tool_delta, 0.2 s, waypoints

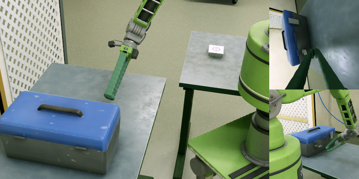R -81 929 1336, -33 63 -70, 16 77 62, 0. Camera 1029, 1 56 83, 100 -2 0

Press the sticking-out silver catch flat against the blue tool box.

R499502506503501498501
